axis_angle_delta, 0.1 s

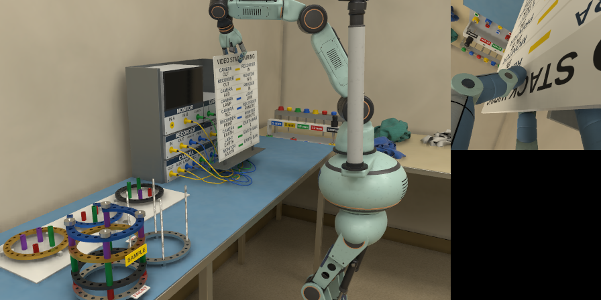R 467 77 479, -1 -59 -81, 100 -1 -1, 3, tips 0 -7 145, 9 7 147, -8 6 147. Base. Camera -363 1648 606, 47 -84 -28, -87 -49 0

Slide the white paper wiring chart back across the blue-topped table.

position: -0.1 0.0 0.2; rotation: 0.74 0.68 0.00 0.1; gripper: 0.8; thumb: 0.0 2.2 -1.6; index: -0.4 -1.6 -0.6; middle: 0.3 -1.5 -0.6
base: -0.6 0.0 0.0
